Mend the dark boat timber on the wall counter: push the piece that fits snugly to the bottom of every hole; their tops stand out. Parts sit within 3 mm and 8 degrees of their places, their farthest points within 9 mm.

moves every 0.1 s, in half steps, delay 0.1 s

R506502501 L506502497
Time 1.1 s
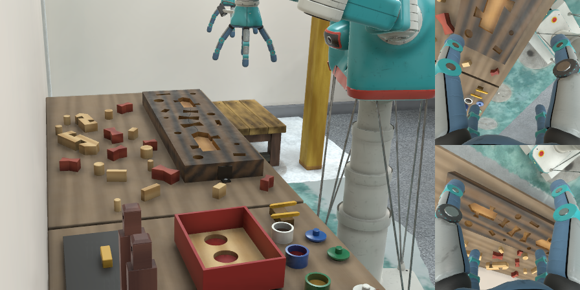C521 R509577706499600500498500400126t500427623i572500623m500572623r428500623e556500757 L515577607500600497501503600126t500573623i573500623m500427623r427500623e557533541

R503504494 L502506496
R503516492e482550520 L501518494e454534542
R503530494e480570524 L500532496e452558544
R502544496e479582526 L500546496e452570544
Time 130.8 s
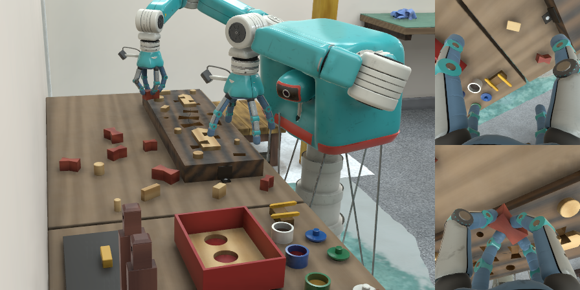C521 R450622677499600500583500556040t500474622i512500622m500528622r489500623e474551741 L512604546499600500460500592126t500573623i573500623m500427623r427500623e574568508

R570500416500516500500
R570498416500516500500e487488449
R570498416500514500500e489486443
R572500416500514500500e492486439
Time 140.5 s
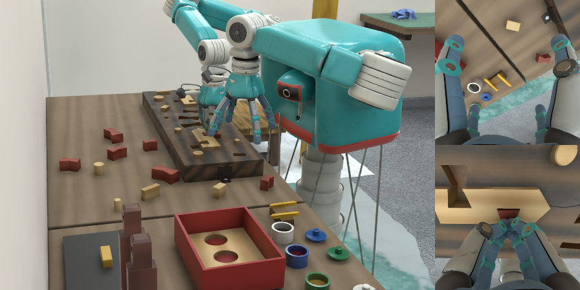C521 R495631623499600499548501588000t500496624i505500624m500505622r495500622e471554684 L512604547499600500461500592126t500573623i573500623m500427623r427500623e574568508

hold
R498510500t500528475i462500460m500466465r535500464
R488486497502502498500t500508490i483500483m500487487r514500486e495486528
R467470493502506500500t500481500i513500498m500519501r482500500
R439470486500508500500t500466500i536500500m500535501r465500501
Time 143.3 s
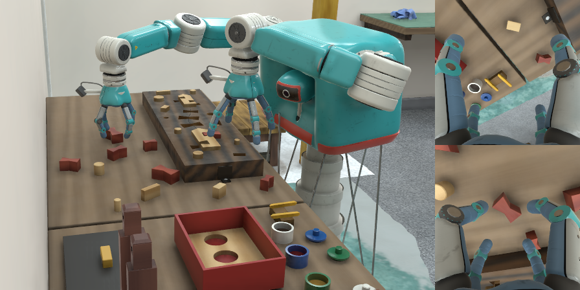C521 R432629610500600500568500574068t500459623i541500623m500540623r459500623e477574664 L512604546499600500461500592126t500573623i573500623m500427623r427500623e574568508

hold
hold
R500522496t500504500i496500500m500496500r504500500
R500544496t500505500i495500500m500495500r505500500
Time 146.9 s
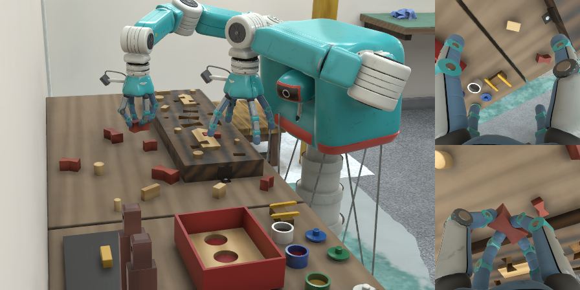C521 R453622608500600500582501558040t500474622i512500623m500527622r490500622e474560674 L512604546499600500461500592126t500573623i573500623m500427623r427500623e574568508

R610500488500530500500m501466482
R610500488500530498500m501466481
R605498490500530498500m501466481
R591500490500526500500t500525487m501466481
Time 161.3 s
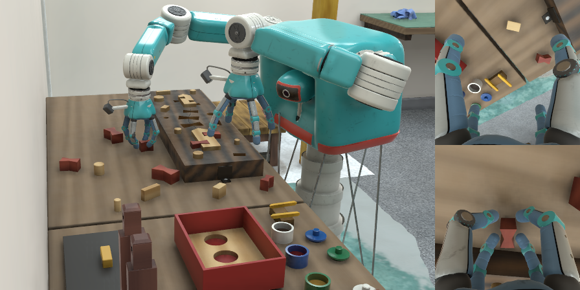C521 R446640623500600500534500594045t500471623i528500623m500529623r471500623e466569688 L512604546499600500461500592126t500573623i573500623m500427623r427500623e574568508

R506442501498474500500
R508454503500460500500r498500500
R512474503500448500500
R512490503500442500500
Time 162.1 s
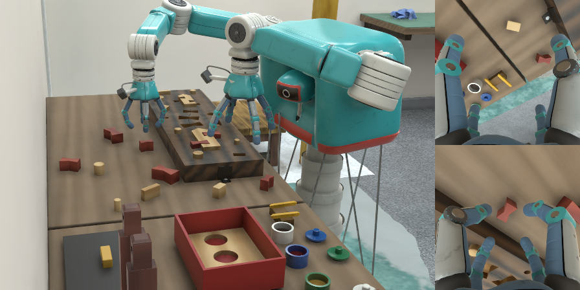C521 R449630625500600499472501596057t500465623i535500623m500535623r465500623e465566692 L512604546499600500461500592126t500573623i573500623m500427623r427500623e574568508

R506500501502482500500
R502500500502492500500
R502500498
hold
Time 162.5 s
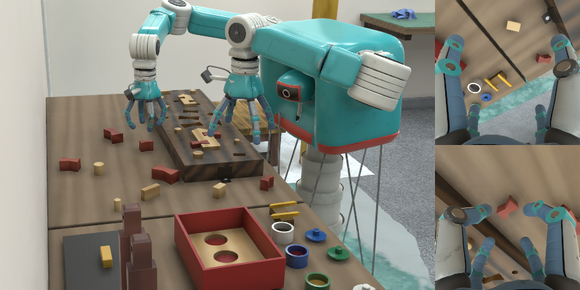C521 R449630625500600500461500592057t500465623i535500623m500535623r465500623e465566692 L512604546499600500461500592126t500573623i573500623m500427623r427500623e574568508

hold
R502524498t500502500i498500500m500497500r502500500
R502546498t500505500i495500500m500495500r505500500
R500554498m500495500e493526513
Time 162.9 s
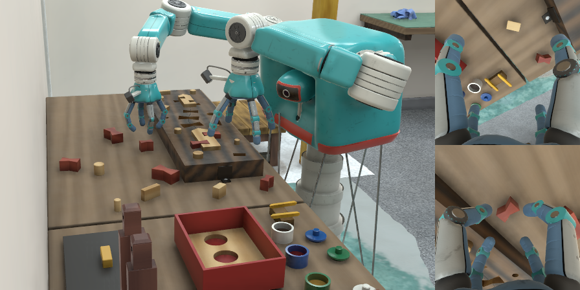C521 R450634625500600500461500592053t500467623i534500623m500533623r467500623e465568692 L512604546499600500461500592126t500573623i573500623m500427623r427500623e574568508

R500548496498498500500t500505500i495500500m500495500r505500500e495518516
R502536498t500505500i495500500m500495500r505500500e494514518
R502520498500500500500t500505500i495500500m500495500r505500500e495512516
R502512498t500505500i495500500m500495500r505500500
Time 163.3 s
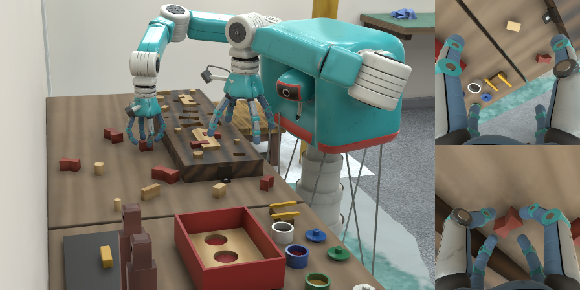C521 R450642625500600500460501592041t500473623i528500623m500527623r472500623e465572691 L512604547500600500461500592126t500573623i573500623m500427623r427500623e574568508

Rt500505500i495500500m500495500r505500500
Rt500505500i495500500m500495500r505500500
Rt500505500i495500500m500495500r505500500
Rt500505500i497500500m500495500r503500500
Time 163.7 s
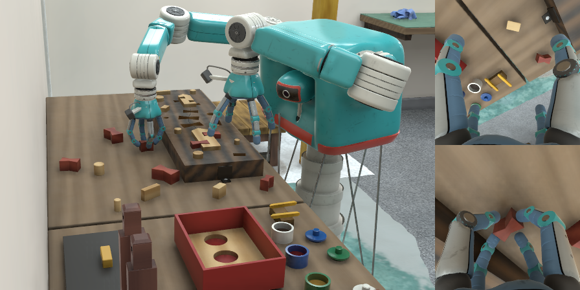C521 R450643625500600500460500592029t500480623i523500624m500522623r477500624e465572691 L512604546499600500461500592126t500573623i573500623m500427623r427500623e574568508

Rt500505500i500500499m500495500r500500499
Rt500505500i500500499m500495500r500500499
Rt500505500m500494500
Rt500505500m500494500
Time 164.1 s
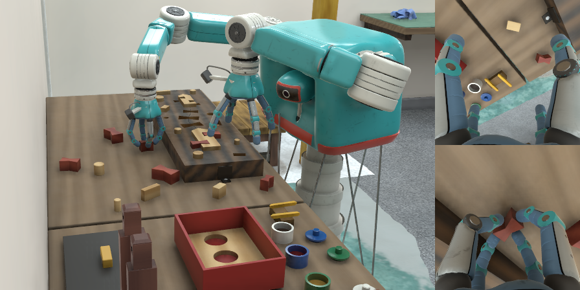C521 R450643625500600500460500592017t500486623i524500623m500516623r476500623e465572691 L512604546499600500461500592126t500573623i573500623m500427623r427500623e574568508

Rt500505500m500494500
Rt500505500m500494500
Rm500498499
Rt500512492i481500492m500481488r519500492
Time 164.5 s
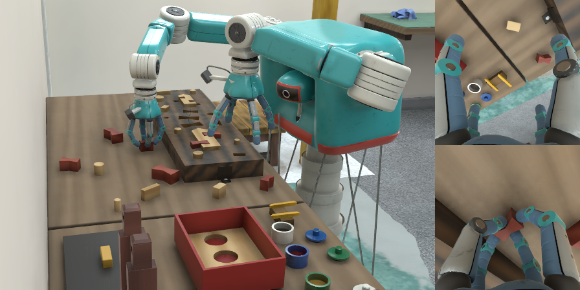C521 R450643625500600500460500592009t500490624i524500623m500512624r476500623e465572691 L512604546499600500461500592126t500573623i573500623m500427623r427500623e574568508

Rt500523482i465500478m500466472r535500478
Rt500530473i458500465m500459457r542500465
Rm500460458
R502496498t500528475i459500466r541500466
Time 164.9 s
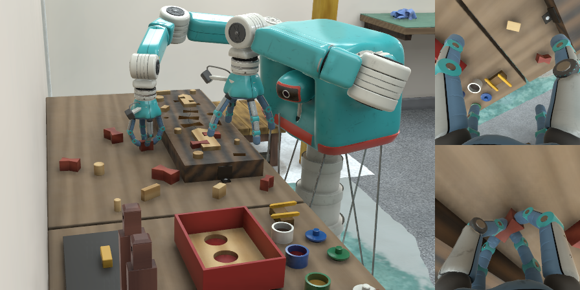C521 R450643625500600500460500592005t500492622i521500622m500510623r479500622e465572691 L512604546499600500461500592126t500573623i573500623m500427623r427500623e574568508

R502478498i460500467
R502456500
R503432508
R506418525500502500500
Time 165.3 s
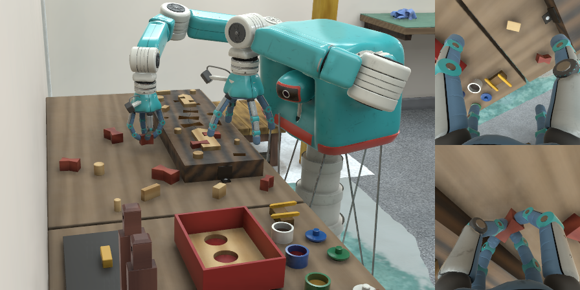C521 R450634626500600500460500592005t500492622i521500622m500510623r479500622e465567693 L512604546499600500461500592126t500573623i573500623m500427623r427500623e574568508

R513428555
R520448584500504500500
R525470603500506500500
R526486609
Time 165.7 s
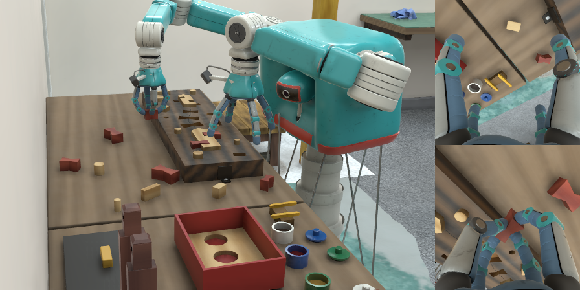C521 R453622642500600499463501593005t500492622i521500622m500510623r479500622e465559711 L512604547499600500461500592126t500573623i573500623m500427623r427500623e574568508

R526496611502504498500
R526500611502506498500e528490625
R526500609502506500500e539490624
R526498609500504500500e549496623
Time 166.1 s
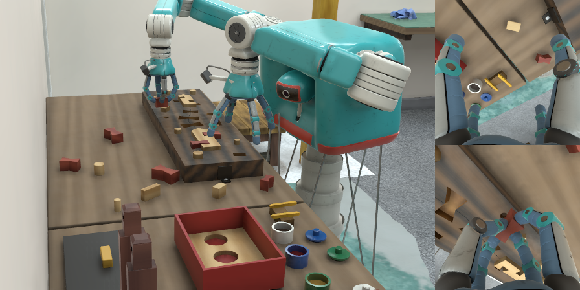C521 R458622666500600500467500594005t500492622i521500622m500510623r479500622e470556735 L512604546499600500460500592126t500573623i573500623m500427623r427500623e574568508

R526500609500504500500
R526500611500504500500
R526500609502506498500
R526500605502506498500
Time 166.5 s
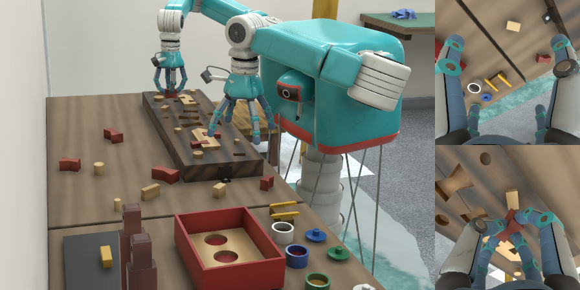C521 R463622691500600499470501595005t500492622i521500622m500510623r479500622e483556757 L512604547500600500461500592126t500573623i573500623m500427623r427500623e574568508

R522500590
R517500572500502500500
R512498545500502500500
R510500527t500527477
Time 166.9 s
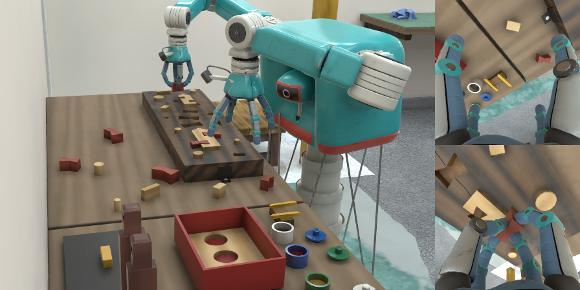C521 R466622707500600499472501596005t500492622i521500622m500510623r479500622e496557770 L512604547499600500461500592126t500573623i573500623m500427623r427500623e574568508

R505500511
hold
hold
R502520496489500507500
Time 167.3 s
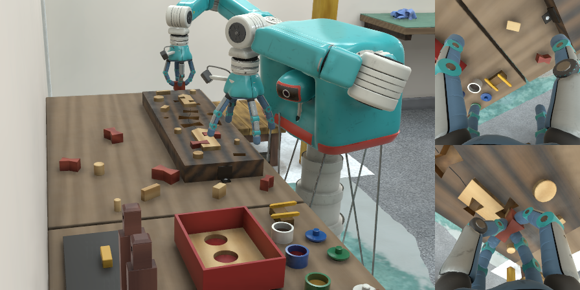C521 R467622709500600499472501596005t500492622i521500622m500510622r479500622e497557772 L512604546499600500461500592126t500573623i573500623m500427623r427500623e574568508

R502538496481500512500
R504534498485500509500
R504520498494500503500
R504510500
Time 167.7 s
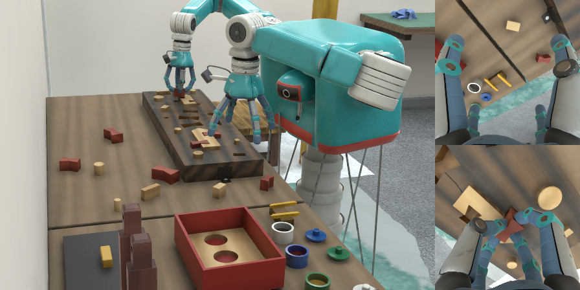C521 R467628708494599490472508596005t500492622i521500622m500510622r479500622e502559775 L512604547499600500461500592126t500573623i573500623m500427623r427500623e574568508

R506504505
R506502505504500498500
R504502500508500497500
R502504498508500497500
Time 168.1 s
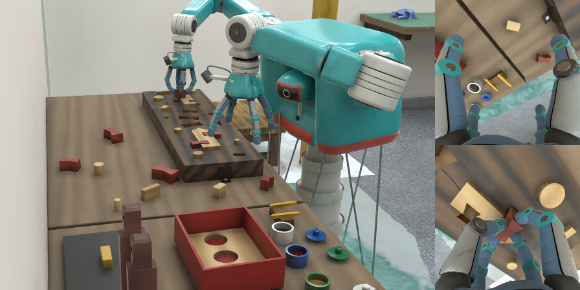C521 R467629709495600492472506596005t500492622i521500622m500510622r479500622e501559775 L512604546499600500461500592126t500573623i573500623m500427623r427500623e574568508

R500506496509500495500
R500508496507500495500
R501510494505500494500
R501512494502500496500
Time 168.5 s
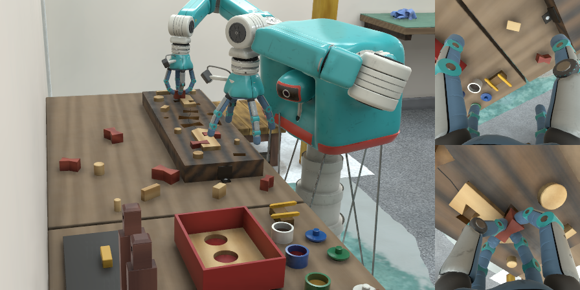C521 R467630709499600497472503596005t500492622i521500622m500510622r479500622e498559772 L512604546499600500461500592126t500573623i573500623m500427623r427500623e574568508

R501512492502500496500
R501512492
R501512494
R500510498
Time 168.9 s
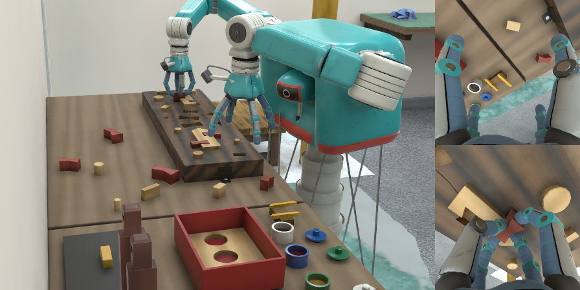C521 R467631708500600498472502596005t500492622i521500622m500510622r479500622e496559771 L512604547499600500461500592126t500573623i573500623m500427623r427500623e574568508

R500510500504500502500
R500508498508500503500
R500508498508500503500
R500508498508500503500
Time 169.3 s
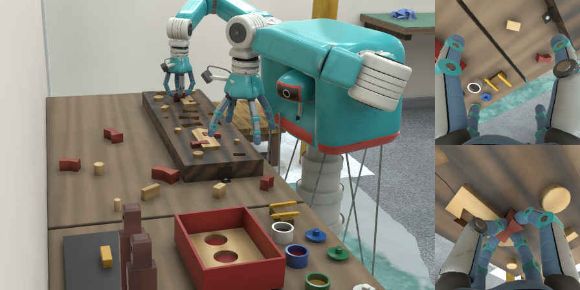C521 R467631708499600502472498596005t500492622i521500622m500510622r479500622e494560770 L512604546499600500461500592126t500573623i573500623m500427623r427500623e574568508

R502510496508500503500
R502512496502502500500
R502512498496500498500i460501467r540501467
R502514498
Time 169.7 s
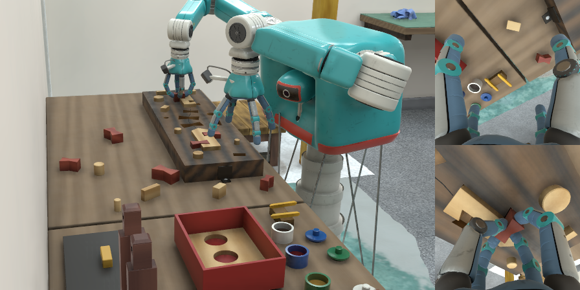C521 R467632708499600503472496596005t500492622i521500622m500510622r479500621e493560769 L512604546499600500461500592126t500573623i573500623m500427623r427500623e574568508

R502516496498500500500
Ri460501467r540501467
Rt500527475m500461459
hold
hold
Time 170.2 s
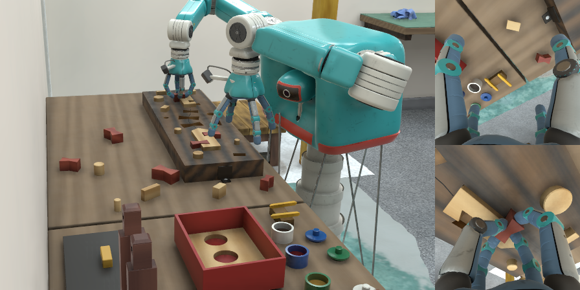C521 R467632708498600503472497596005t500492621i521500621m500510622r479500621e494560770 L512604546499600500461500592126t500573623i573500623m500427623r427500623e574568508

R500506496t500522483i467500478m500467472r533500478
R500500496t500508496i487500495m500487493r513500495
Rt500499500i500500501m500501500r500500501
R502500496t500498500i502500500m500502500r499500500
Rt500497500i502500500m500502500r498500500
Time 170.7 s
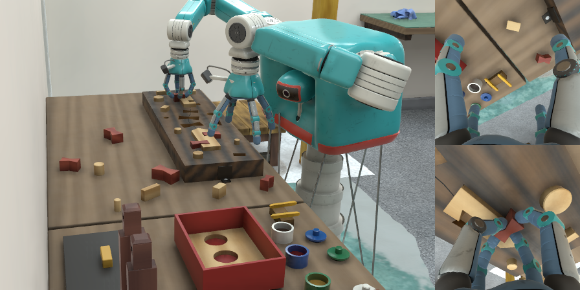C521 R467632708499600503472497596010t500490622i523500623m500513623r477500622e494560770 L512604546499600500461500592126t500573623i573500623m500427623r427500623e574568508

R502500498t500497499i503500499m500503499r497500499
R502490498t500485500i512500500m500516499r488500500
R502478496t500485501m500516500r487500501
R500474496i506500501m500511501r493500501
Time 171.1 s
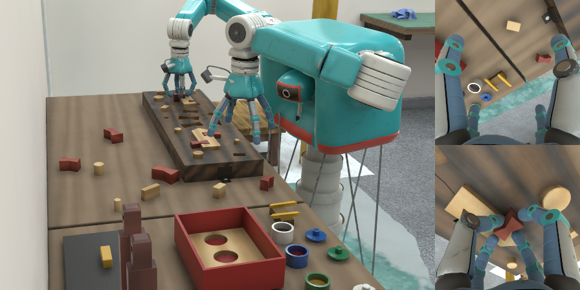C521 R467630708499600503472497596033t500477622i532500622m500523622r468500622e494559770 L512604547499600500461500592126t500573623i573500623m500427623r427500623e574568508

R500480498t500495501i499500501r500500501
R502488498i496500501r505500501
Ri495500500r506500500
hold
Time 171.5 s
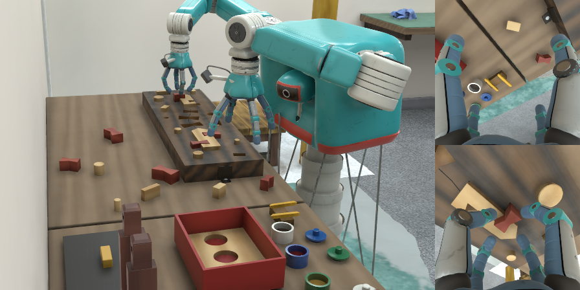C521 R467627708499600503472497596042t500473623i530500623m500528623r470500623e495559770 L512604546499600500461500592126t500573623i573500623m500427623r427500623e574568508

hold
R502500498498518500500t500504500i496500500m500496500r504500500
R502500498496536498500t500505500i495500500m500495500r505500500
R500500498496542498500t500505500i495500500m500495500
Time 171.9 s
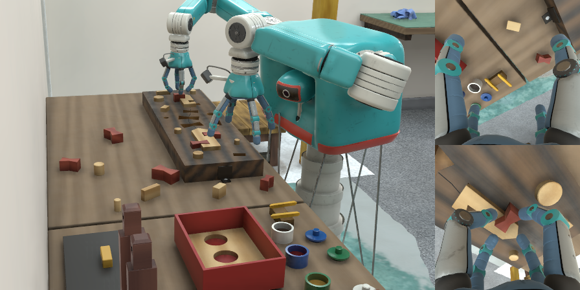C521 R467627708500600501485499599036t500476623i526500623m500525623r474500623e495559771 L512604546499600500461500592126t500573623i573500623m500427623r427500623e574568508

R500502498498542500500t500505500i495500500m500495500r505500500
R502502498500542500500t500505500i495500500m500495500r505500500
R504500498500542500500t500505500i495500500m500495500r505500500e513494507
R502500496502542500500t500505500i495500500m500495500r505500500
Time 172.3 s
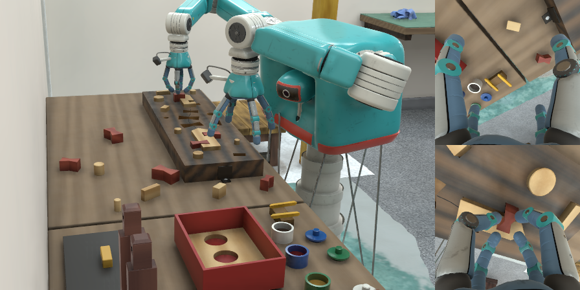C521 R467627708501600500516500599025t500482623i521500623m500520623r479500623e496558771 L512604547499600500460500592126t500573623i573500623m500427623r427500623e574568508

R502500496502542502500t500505500i495500500m500495500r505500500
R502502498500542500500t500505500i495500500m500495500r505500500
R502502498500540500500t500505500i495500500m500495500r505500500
R502506498500526500500t500505500i494500500m500494500r505500500
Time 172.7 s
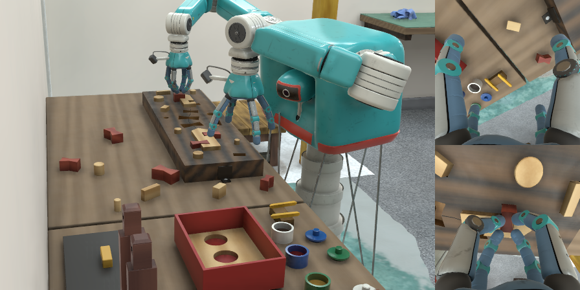C521 R467627708500600500546499589013t500488623i515500623m500514623r485500623e496558770 L512604547499600500461500592126t500573623i573500623m500427623r427500623e574568508

R502514496t500505500i494500500m500494500r505500500
R502518498t500505500i494500500m500494500r505500500
R504520498t500505500i495500500m500495500r506500500
R502524498t500505500i495500500m500495500r505500500
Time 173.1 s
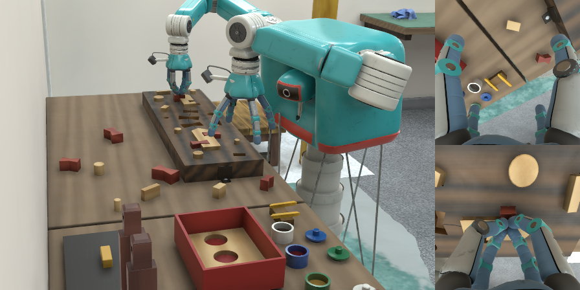C521 R467630708500600500550500587001t500493624i509500624m500508624r490500624e495559770 L512604546499600500461500592126t500573623i573500623m500427623r427500623e574568508

R502524498i494500500m500495500r506500500
R502524498t500503498i497500498m500497498r503500498
R502524498t500516490i478500486m500478486r522500486
R502526498t500528478i464500467m500464467r537500467
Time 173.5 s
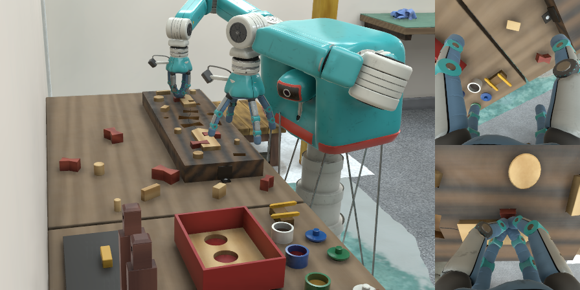C521 R467631708500600500549500587000t500495623i507500623m500506623r492500623e495559770 L512604546499600500461500592126t500573623i573500623m500427623r427500623e574568508

Rt500533470i458500454m500459453r542500454
hold
Rm500460454r540500455
R504518502t500531472i460500457m500461456r540500457 L498502500500498500500t500496500i496500500m500504500r504500500
R504494502t500518483i471500473m500472473r528500473 L492512503500490500500t500488500i488500500m500512500r512500500
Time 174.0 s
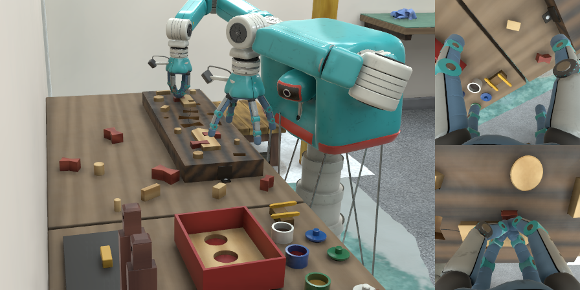C521 R466632708499600500549501587000t500497623i506500623m500504623r494500623e494559770 L512604546499600500460500592126t500572623i572500623m500428623r428500623e574568508

R504466502t500495497i499500494m500499494r501500494 L485526509500478498500t500488500i488500500m500512500r512500500
R502438498t500473501i527500501m500529501r473500501 L481542514500466498500t500490500i489500500m500511500r511500500
R502424496t500470502i530500502m500532502r470500502 L478558518500456500500t500494500i489500500m500511500r511500500
R500418496t500475502 L472570521500450502500t500495500i489500500m500511500r511500500
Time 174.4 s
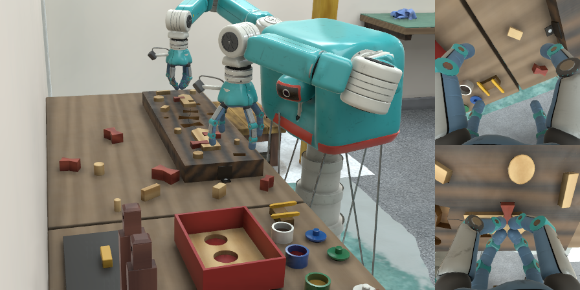C521 R467621708500600500549500587035t500475623i523500623m500523623r477500623e497557771 L508612549500600500440500580101t500558624i557500624m500443624r443500624e569571509

R500418496i513500500 L470576523500450502500t500495500i489500500m500511500r511500500
R500428496 L476570518500458500500t500494500i489500500m500511500r511500500
R498444496 L483556512500468500500t500493500i489500500m500511500r511500500
R494466495i501500500 L489538507500478500500t500492500i489500500m500511500r511500500
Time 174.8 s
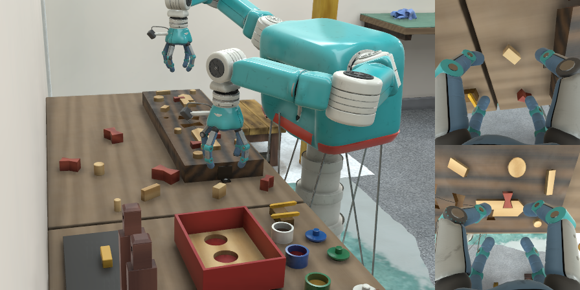C521 R466606708500600500549500587060t500464623i536500623m500537624r464500624e498555771 L502626554500600500418500557081t500551624i543500624m500457624r457500624e563578511

R491486493 L494524503500488502500t500491500i494500500m500506500r506500500
R495498493 L500512502t500491500i495500500m500505500r505500500
Lt500489500i495500500m500505500r505500500
R502500498 L502502498500500500500t500496499i491500498m500509498r509500498
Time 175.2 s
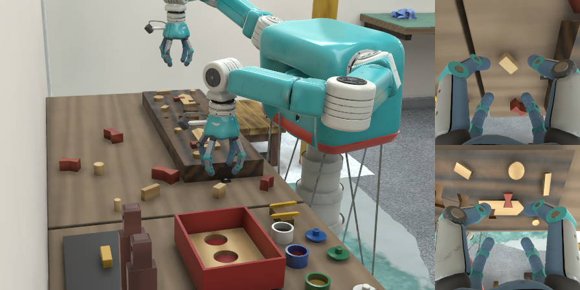C521 R465604707501600500549500587060t500464623i536500623m500537624r463500624e497554770 L501630555500600500415500553062t500539624i536500624m500464624r464500624e562580511

Lt500485495i474500491m500526491r526500491
L502504498t500494500i496500500m500504500r504500500
L502524498502504500500i499500502m500501502r501500502
L500546500502508498500t500499502i502500504m500498504r498500504
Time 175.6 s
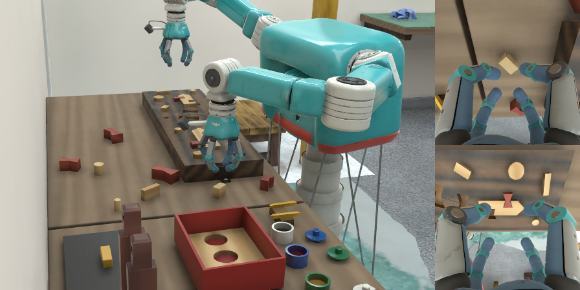C521 R465604708501600500549500587060t500464623i536500623m500537624r463500624e497554770 L501631555500600500416500554041t500530623i525500622m500475622r475500622e562581511

L500554500t500496500m500502501
L500550498500504500500t500495500i495500500m500505500r505500500
L502538498t500495500i494500500m500505500r506500500
L502524498t500495500i494500500m500505500r506500500
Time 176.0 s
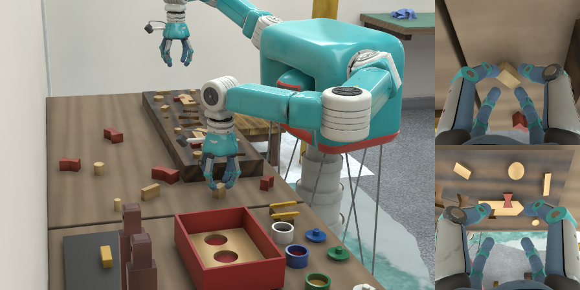C521 R465604708501600500549500587060t500464623i536500623m500537624r463500624e497554770 L500641555501600500418501557033t500525623i521500623m500479623r478500623e561586512

L502512500t500495500i499500500m500505500r501500500
Lt500495500m500505500
Lt500495500m500505500r500500499
Lt500495500i499500499m500505500
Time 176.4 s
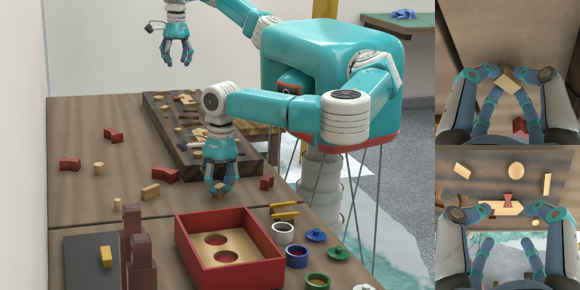C521 R465604708501600500549500587060t500464623i536500623m500537624r463500624e497554770 L500643555501600500417500557021t500519623i522500624m500484623r478500624e561587512

Lt500495500m500506500
Lt500495500m500502499
Lt500497500m500500499
Lt500487493i479500490m500521488r521500490
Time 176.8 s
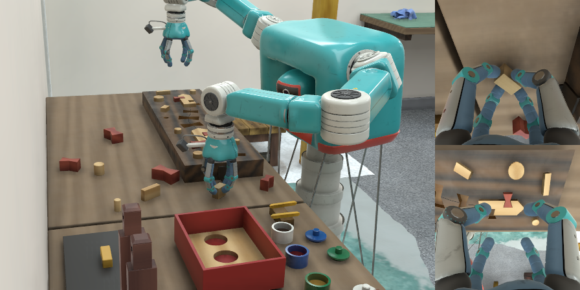C521 R465604708501600500549500587060t500464623i536500623m500537624r463500624e497554770 L501643555501600500418500557016t500515624i522500624m500485624r478500624e561587512

Lt500476483i464500475m500537471r536500475
Lt500470474i457500462m500543457r543500462
Lt500471475i458500463r542500463
Lt500472476m500541458r541500464
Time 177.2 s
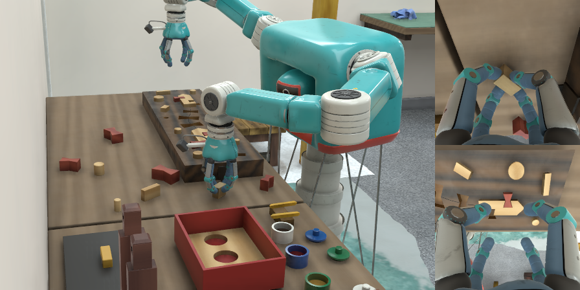C521 R465604708501600500549500587060t500464623i536500623m500537624r463500624e497554770 L501643555501600500417500556011t500513622i519500622m500488623r481500622e561587512

Lt500472477i459500464
hold
hold
L500500498
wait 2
